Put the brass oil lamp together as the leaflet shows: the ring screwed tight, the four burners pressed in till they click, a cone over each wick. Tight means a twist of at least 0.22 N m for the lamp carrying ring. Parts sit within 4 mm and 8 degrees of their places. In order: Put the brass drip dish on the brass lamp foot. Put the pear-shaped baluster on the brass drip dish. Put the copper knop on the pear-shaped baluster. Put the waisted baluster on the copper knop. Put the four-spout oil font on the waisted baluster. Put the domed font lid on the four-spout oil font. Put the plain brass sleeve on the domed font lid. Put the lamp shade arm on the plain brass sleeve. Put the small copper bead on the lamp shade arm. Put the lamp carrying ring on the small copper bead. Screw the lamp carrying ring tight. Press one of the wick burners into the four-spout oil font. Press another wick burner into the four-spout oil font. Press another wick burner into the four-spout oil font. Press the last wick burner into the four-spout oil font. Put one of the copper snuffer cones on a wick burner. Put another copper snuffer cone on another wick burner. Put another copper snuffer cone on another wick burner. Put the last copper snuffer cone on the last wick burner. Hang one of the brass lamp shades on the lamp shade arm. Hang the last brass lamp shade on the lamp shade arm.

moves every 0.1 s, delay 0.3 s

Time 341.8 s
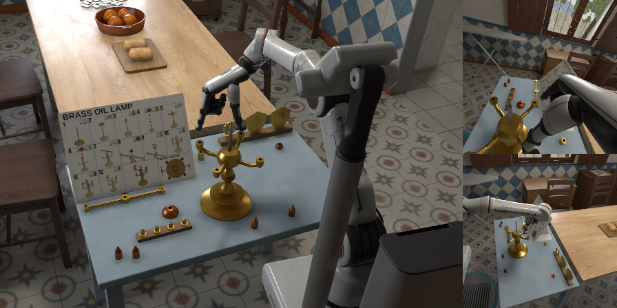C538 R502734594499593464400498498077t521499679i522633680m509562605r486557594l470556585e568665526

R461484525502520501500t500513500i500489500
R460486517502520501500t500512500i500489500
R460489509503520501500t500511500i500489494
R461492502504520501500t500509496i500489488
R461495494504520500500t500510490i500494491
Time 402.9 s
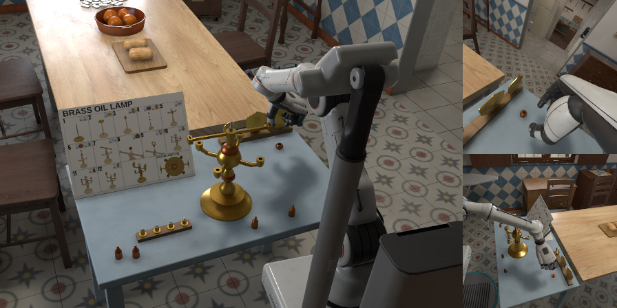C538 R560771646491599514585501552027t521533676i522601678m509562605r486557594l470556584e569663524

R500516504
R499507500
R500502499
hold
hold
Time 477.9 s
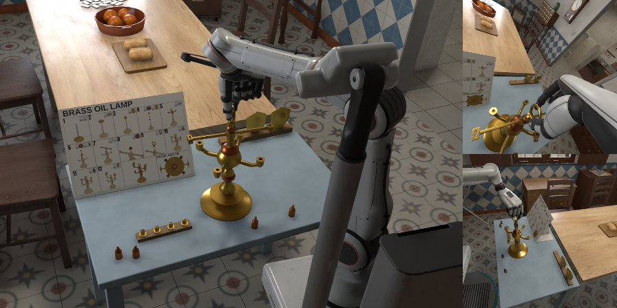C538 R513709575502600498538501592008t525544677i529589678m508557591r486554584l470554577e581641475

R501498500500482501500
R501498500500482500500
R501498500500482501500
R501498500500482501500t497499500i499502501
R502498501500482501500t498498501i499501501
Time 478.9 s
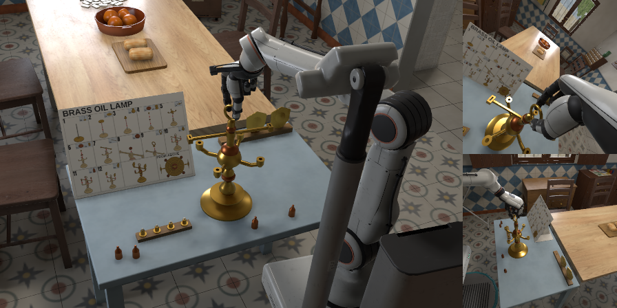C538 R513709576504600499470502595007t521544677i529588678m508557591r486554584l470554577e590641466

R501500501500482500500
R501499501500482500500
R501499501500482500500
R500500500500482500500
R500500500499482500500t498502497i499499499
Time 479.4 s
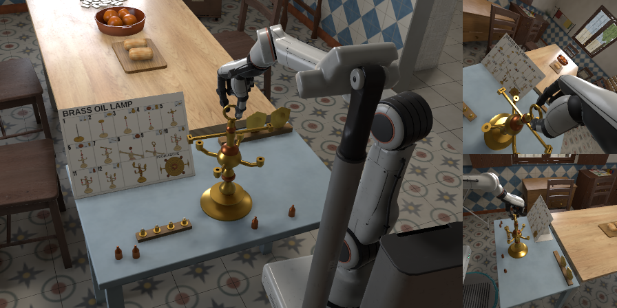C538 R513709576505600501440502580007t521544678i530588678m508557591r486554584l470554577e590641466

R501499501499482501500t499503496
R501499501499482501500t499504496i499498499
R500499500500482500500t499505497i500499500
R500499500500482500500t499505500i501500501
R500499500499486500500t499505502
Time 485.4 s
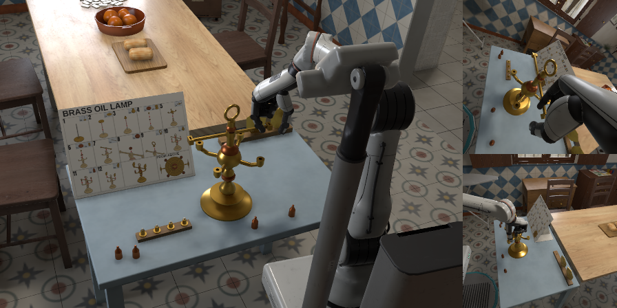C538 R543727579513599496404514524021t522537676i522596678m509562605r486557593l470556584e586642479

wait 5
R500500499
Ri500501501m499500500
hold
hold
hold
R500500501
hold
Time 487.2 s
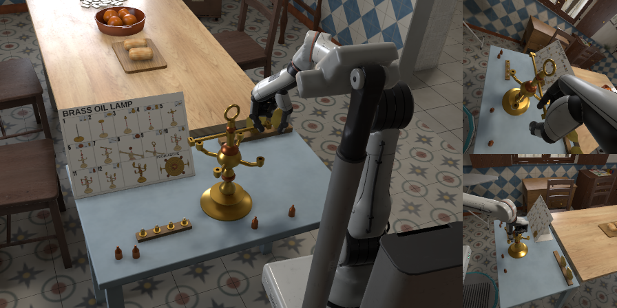C538 R542727580513599496404514524021t522537676i522596678m508562605r486557593l470556584e586642480

Rm498500500
Rm499500500
Ri499501500m499500500
hold
Rm499500500
R500500501m498500500
R500500502
R500499502m498500500
R500499501i499502499m498500500
Rm497500500
Ri500503500
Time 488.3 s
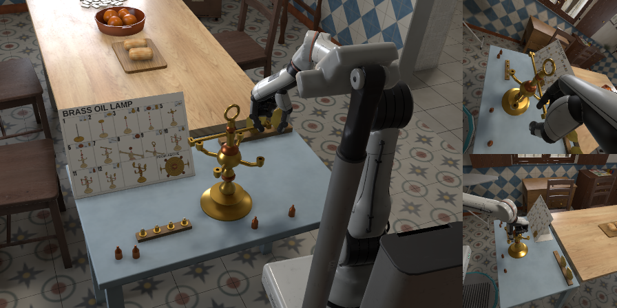C538 R542727581513599496404514525021t522537676i524595678m505562605r486557593l470556584e585642481

R501499500i498503500m497500500
Ri497502500
Ri496501500m497501501
Rm498501501
Ri495499500
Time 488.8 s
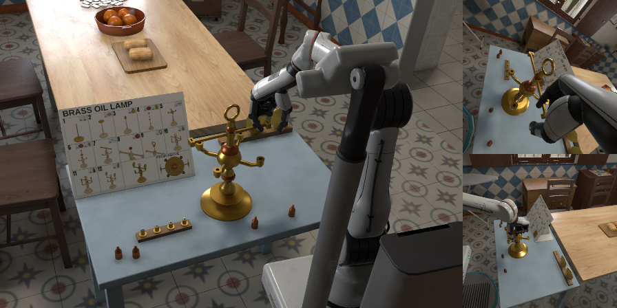C538 R542727582513599496404514525021t522537676i526597678m503561604r486557593l470556584e585642481

hold
Ri494497499
R500500500i494497499
Ri494496499
R500499500m498501502
Rm499501502
Ri495496499m499501501
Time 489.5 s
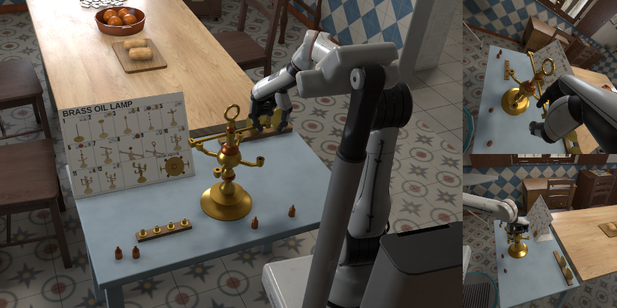C538 R542727582513599496404514524021t522537676i525598678m502560603r486557593l470556584e585642481

hold
Ri496497500
Ri496497500m498503504
Rm499502502r499500501
Rm499504504
R501500499t499497500i495499499m499502501
R503500493m499504504
R505500487t500498500i495500499m499501502
R505496485i500499499m499503504
R504490487i505499499m499501502
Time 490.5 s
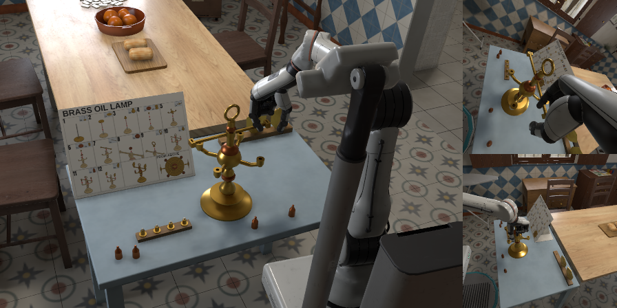C538 R542727582513599496404514524020t522536676i524597679m502558601r485557594l470556584e585642481

R499478492499501500500i506498499m499504504r501501500
R494466498499504500500i506499500m499502502
R488458501499510499500
R483456501498516499500m500501501r500499499
R481458500498518499500i500499500r499499499
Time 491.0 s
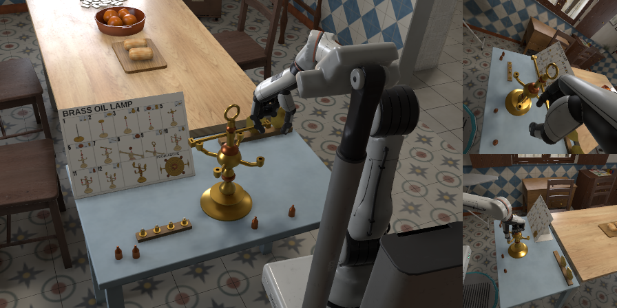C538 R543722575513599497404513525024t521534676i528600678m501559603r486557594l470556584e587641474

R481462500499518499500i499499500
R482467500499517499500m501501501
R482472500499517499500
R481477500500518499500i499499500
R481482500500518499500m500501501
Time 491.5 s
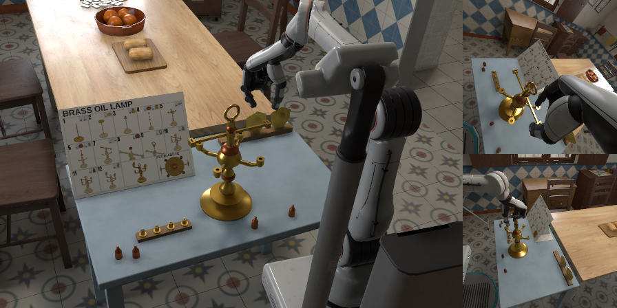C538 R534700576513599490415516551025t521534676i531600678m501561604r485557594l470556584e587641472

R482487500500518499500
R482492500500518499500i499499500
R484495500499518499500
R485498500499518499500
R488500500499518499500
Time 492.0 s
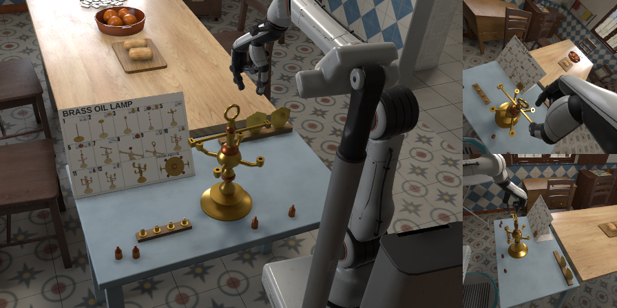C538 R524688576511598484438519576025t521534676i530600678m502561604r485557594l470556584e585641474

R490502499499518499500r501500500
R493505500499518499500
R495506500499518499500
R497508500499518499500
R499511499499517500500
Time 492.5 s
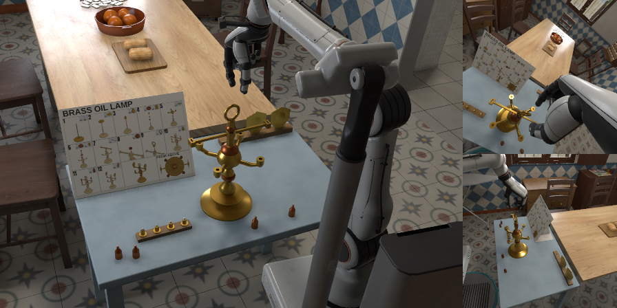C538 R515688576506598479469522593026t521534676i530601678m502561604r485557594l470556584e582642477

R500519499499513500500
R501525499499508500500i499499500
R501522499500504499500
R501515499
R501506499
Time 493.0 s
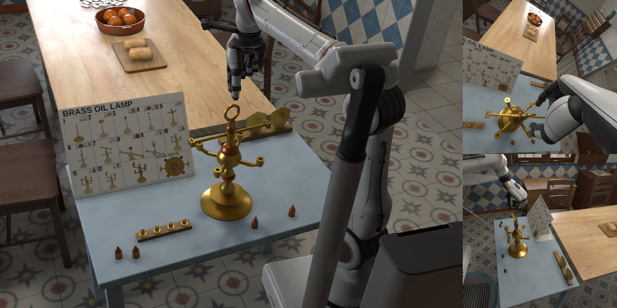C538 R513694576499597476501524597026t521534676i530601678m502561604r486557594l470556584e580642479

hold
hold
hold
Ri499498500
hold
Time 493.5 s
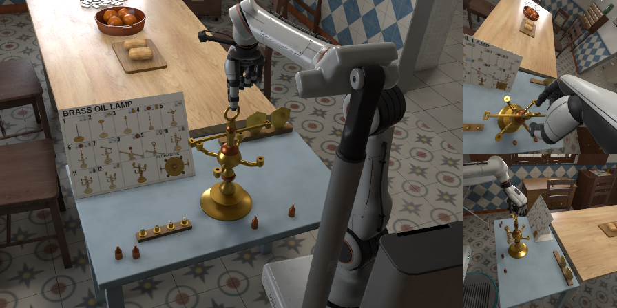C538 R513701576499597476504524597026t521534676i530601679m502561604r486557594l470556584e580642478

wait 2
R502505499500500501500
R503510499
R503512500
R502513500
R501512499
R501508499500500500500
R501503500
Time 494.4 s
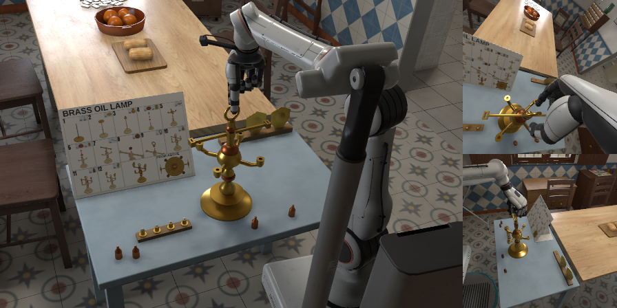C538 R513705576498597476504524597026t521534676i530601679m502561604r486557594l470556584e581642478

hold
hold
R501499499
hold
hold
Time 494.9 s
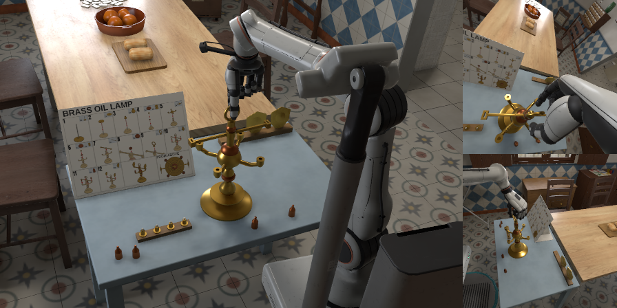C538 R513709576499597476504524597026t521534676i530601679m502561604r486557594l470556584e581642478

Rt501509500i503494499m497497495r500499494l500499495
Rt501511500i504492500m498499492
Ri502493500m498499492r500499494l501499496
Ri499493500m499499493r500498495l501499497
Ri498494499m500499493r500497496l501499498
Rm501499494
Rm501499496
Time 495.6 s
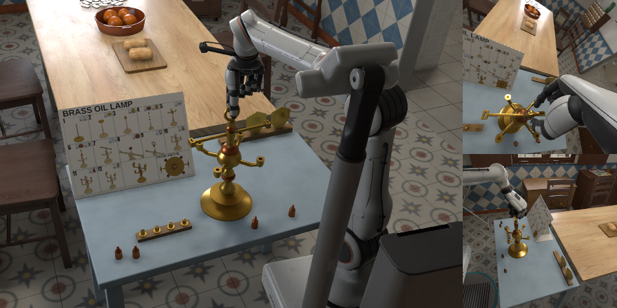C538 R513709576499597476504524597010t523544676i533593679m501559598r485557587l470555579e581642478

Rm502499498
Ri499500500
Rm502500499
Rm502500499
Rm503500499
R501499499500501500500m503500500
R502499498500508500500m502500500
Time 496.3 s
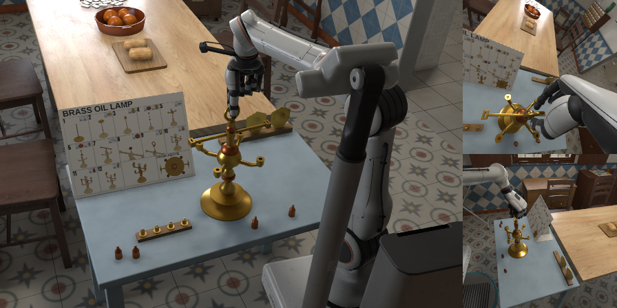C538 R513709576499597476504524597006t523545676i530588678m505557591r486554584l469554577e581642478

R502500498500515500500
R502500498500518500500
R502499498500519499500
R502499498500518499500
R501499499500518500500
R501500498499518500500
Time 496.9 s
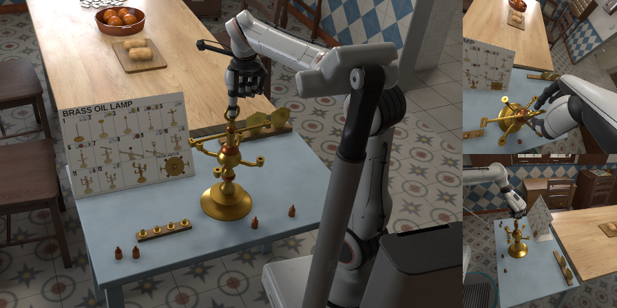C538 R513709576494597477522524594006t523545676i530588678m508557591r486554584l470554577e580642478

R502500498499518500500
R502499498500518500500
R502499498500518500500t500500501i499499501
R502500498500518500500
R502500498500518500500i498499501
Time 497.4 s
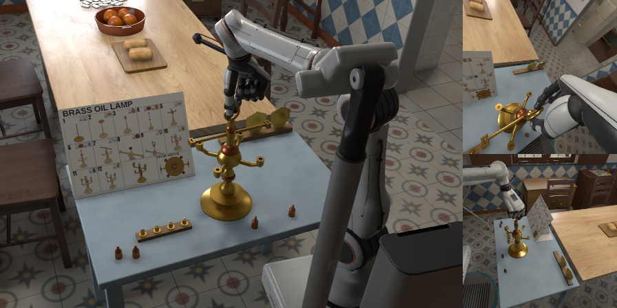C538 R513709575485597480554524581007t522545676i530588678m508557591r486554584l470554577e577642481

R501500498500519500500i498499500
R501500498499518500500t500501499i499500499
R501500498499518500500i501503500
R501499498500518500500t501501498i502506500
R501499498500518499500i503505500
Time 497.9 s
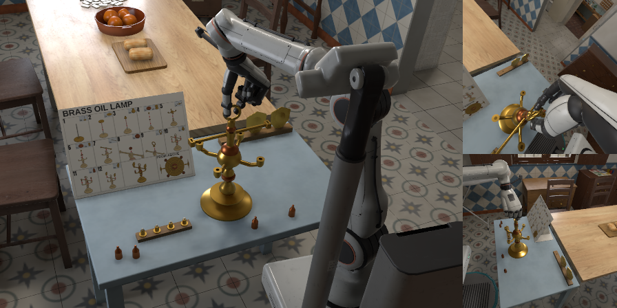C538 R513709575479597488578524557007t522544677i529588679m508557591r486554584l470554577e574643484

R501499498500519500500
R501500499500518500500t502502500i501499500
R501499499500518500500t503502501i499495499
R501499499500519500500
R501499499500518500500
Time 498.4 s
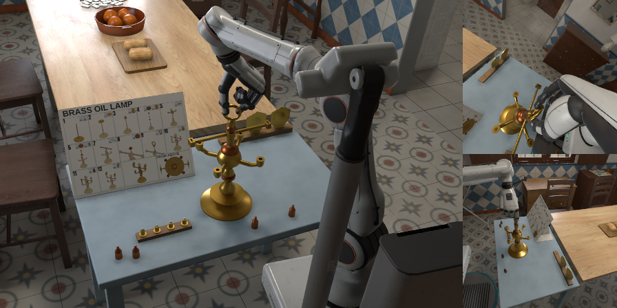C538 R513709574476597497593524526009t520545676i532592678m508557591r486554584l470554577e569645488

R501500499500518500500
R501500498500519500500
R500499499500519500500
R500500499499519500500
R501500499500518501500t503501500i497498501
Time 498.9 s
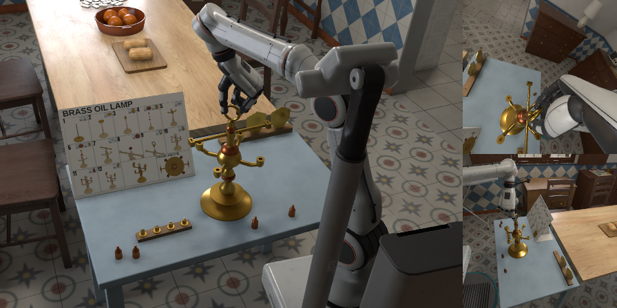C538 R512709574476597507597524493008t520544677i531589678m508557591r486554584l470554577e565647492

R501500499500518501500i497496500
R500499498500518500500t505502499i497496500
R499500499500519500500t505504499i498496499
R499500499500519500500t506505499i499496499
R500499499499519500500i501497498
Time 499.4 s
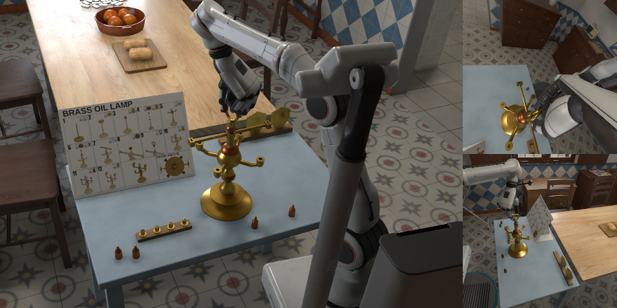C538 R512709574479597515588525460008t520544677i529588679m508557591r486554584l470554577e562649497

R500499499500519501500
R500499499500519501500
R501499499500519500500
R501499499500519500500
R501499499500518501500
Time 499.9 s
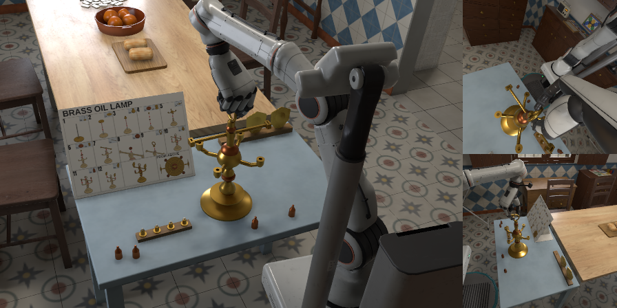C538 R511709575487597522568525431006t521545676i529587678m508557591r486554584l470554577e559652502

R501499500500518501500
R500499500500519500500
R500499500500519500500t505500500i500502501
R500499500500520501500t505500501i500503502
R501499500500519501500t506500501
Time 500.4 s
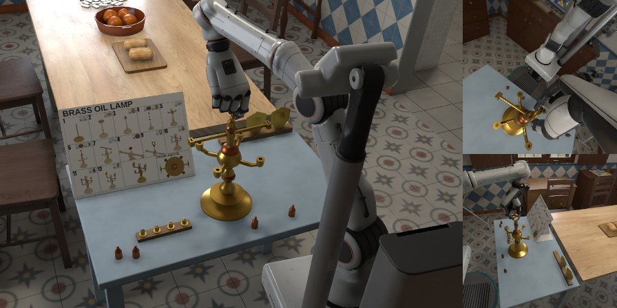C538 R511709575495597525541525412006t520545676i530587677m508557591r486554584l470554577e558654506

R500499500500519501500t507501501i499503501
R500499500500517501500t510502500
R501499500500511501500t510503499i498503499
hold
hold
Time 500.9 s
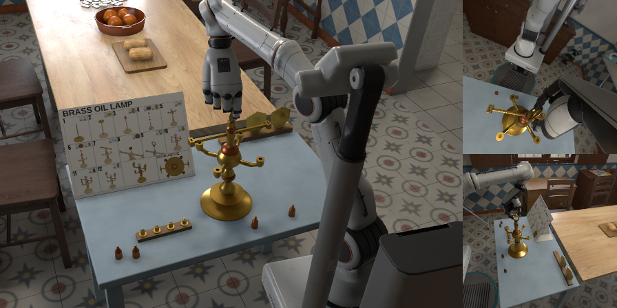C538 R510709575506597525507525403007t519544677i530588679m508557591r486554584l470554577e559656508

hold
R502499498501497500500t505499501i500499501
R502498498502493500500t502500500i500499500
R502498498503488501500t500499500i500501500l500500501
R503497498503484501500i500503500l500500501
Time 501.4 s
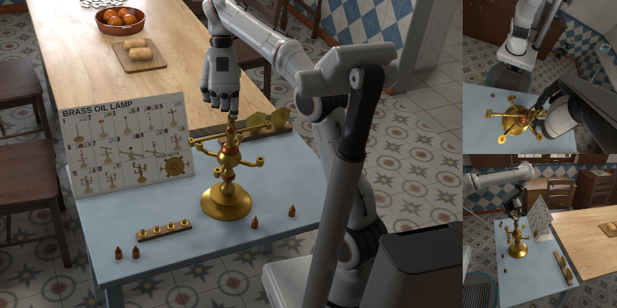C538 R510709575508597524499525403006t520545676i529589677m508557591r486554584l470554577e559656509

R503491497505483501500t500498500i501503500l501500500
R503485497507483502500t500496500i500505500m500500502r500500501l501500500
R504479496508484503500t501490500i496509500m501502507r500500503l501500502
R504476497508484503500i494508500m501501508r500502507
R504479496505483502500i494504500m501502508l501502505
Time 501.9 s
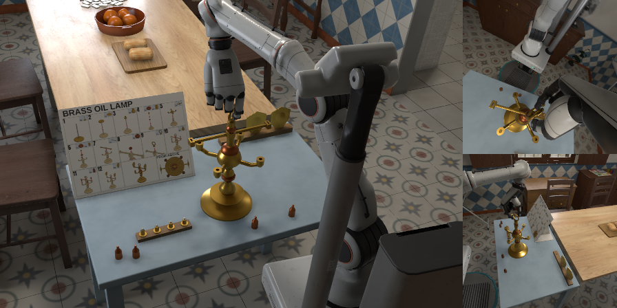C538 R511708575500595531522531407009t520544677i530590678m508557591r486554584l469554577e560653504

R504484496502482500500m500503507r500501503
R505487496500482499500i498500500m500503505r500501502l501501504
R504489496498482498500m500501502r500501502
R504489496498482498500i499500500m500501502
R503490496499482498500r500501502
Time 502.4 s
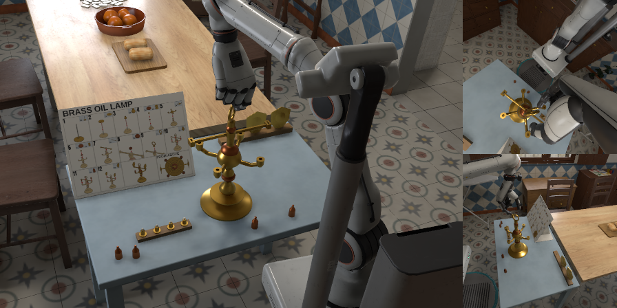C538 R511697574484591539549542423024t521534677i523599678m509560602r486556591l470555582e566648495

R504489496499482497500
R504490497499482497500
R503491498499482498500
R502491497499482498500
R502491498500482498500
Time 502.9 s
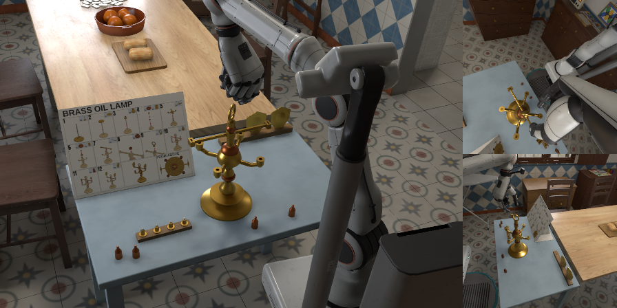C538 R512691571475592529574538444026t521534677i522599678m509562605r486557594l470555585e567647492

R503492499500482498500
R503493499500481498500
R502493500500481498500
R502494500500482498500
R501495500500482498500
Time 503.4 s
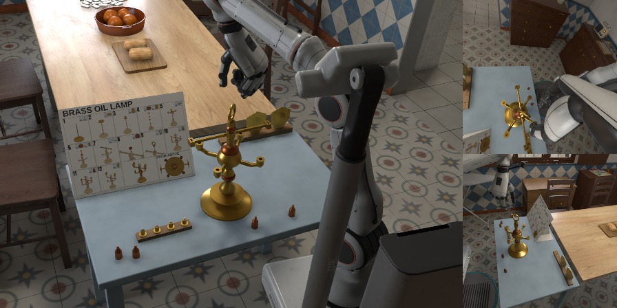C538 R513687570469594518590534474026t521534677i522599678m509562605r486557594l470555585e568646490

R501495501500482498500
R501495501500482499500
R501495502500481499500
R501496502501481498500
R501497502501483498500
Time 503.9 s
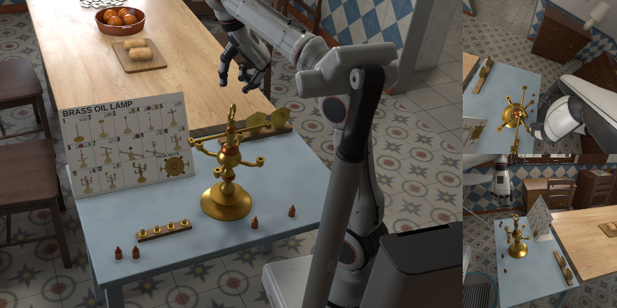C538 R513684569469595505595531507026t521534677i522599678m509562605r486557594l470555585e569645488

R500497502500484499500
R501497502500487500500
R501498501501491500500
hold
R501499499501499500500
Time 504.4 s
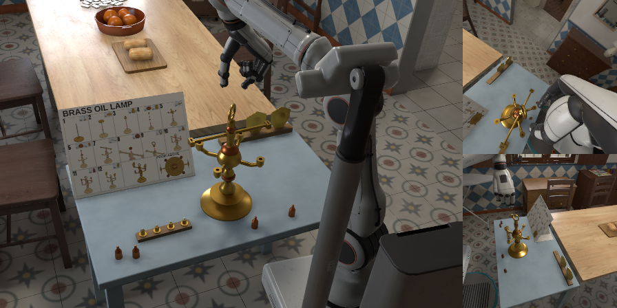C538 R513682570472596494588528539026t521534677i522599678m509562605r486557594l470555585e571644486

hold
hold
hold
hold
R502499500
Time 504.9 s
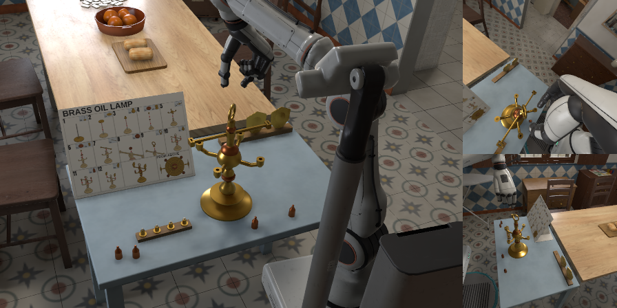C538 R513682570473596493584527547026t521534677i522599678m509562605r486557594l470555585e573644484

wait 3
R501499500500496500500
R500499500500491499500
R501499501501487499500
R500499502501484499500
R500499502501483499500
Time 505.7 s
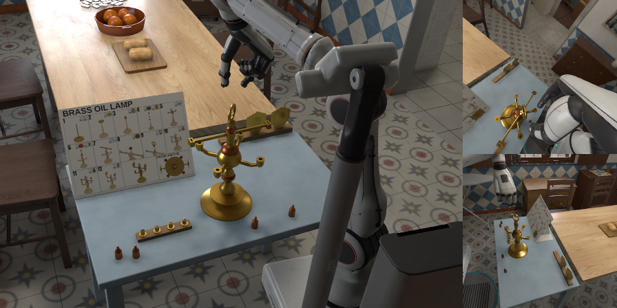C538 R513682571474596492583527548026t521534677i522599678m509562605r486557594l470555585e573644484

R500500503501483499500
R501500502501482499500
R501500502502482499500
R500500502502482500500
R500501502502482500500
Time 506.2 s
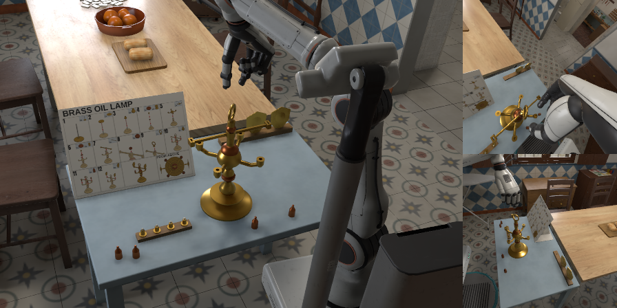C538 R513682572480597486566524571026t521534677i522599678m509562605r486557594l470555585e575643482

R501502502502482499500
R501502502502483500500
R500503502502482500500
R500503502502482500500
R500504502502482500500
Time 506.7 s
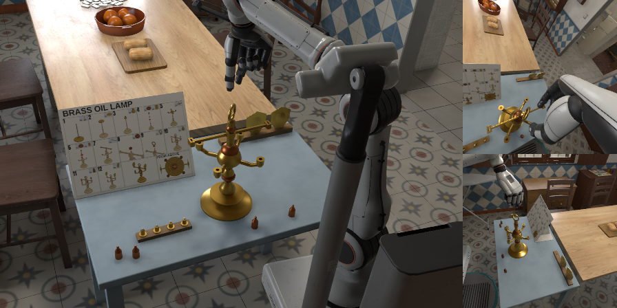C538 R513683573489598482538521590026t521534677i522599678m509562605r486557594l470555585e579642479

R501504502502482500500
R501504502502483500500
R501505502502482500500
R501506502502482501500
R501506501502483501500
